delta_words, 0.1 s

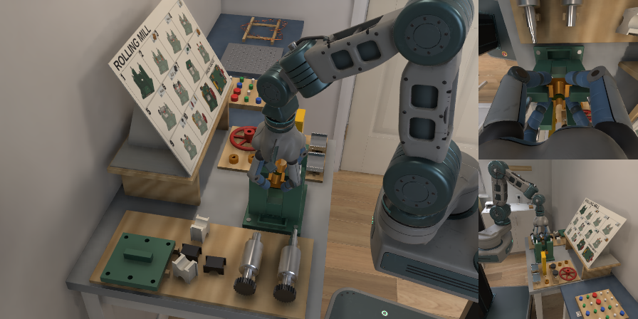R 87 724 822, 3 99 13, -54 -9 84, 41, tips 0 -29 157, 30 0 157, 0 31 156, -31 0 157. Base. Camera 849, 0 63 77, 100 0 0

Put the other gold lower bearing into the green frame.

R down 24 tipaway 0 close 14t500506497i488500495m503490496r512500496 B500500500
